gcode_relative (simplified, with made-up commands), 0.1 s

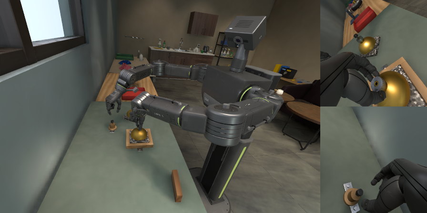R 636 -137 102, 0 1 -100, 87 50 0, 19, tips 12 18 104, 12 61 105, 5 36 63, -8 34 56, -18 33 50. L 521 -15 85, 0 2 -100, 0 100 2, 26, tips 13 -20 104, 20 -59 105, 5 -59 105, -7 -34 49, -18 -33 43. Base. Camera 645 559 512, -32 -83 -46, -95 30 11

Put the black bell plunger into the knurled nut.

T2 G91 G1 X-1.0 Y-0.3 Z0.7 A-0.2 B0.2 C9.2 S32.7
T2 M100 (thumb) -1.0 0.5 0.0
T2 M100 (little) 0.0 1.0 1.0
